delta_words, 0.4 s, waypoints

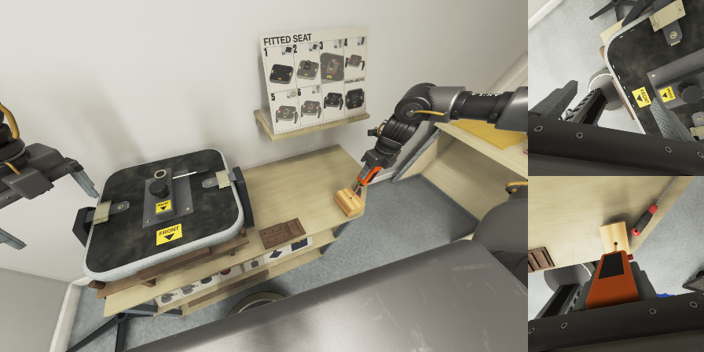R 399 513 440, 0 100 0, 93 0 38, 42. L -387 299 158, -9 99 -14, 34 16 93, 110. Base. Head -15 50. Camera 752, 0 77 64, 100 0 0

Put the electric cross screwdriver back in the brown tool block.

R down 29 tipaway 0 close 10 L right 0 B500500500
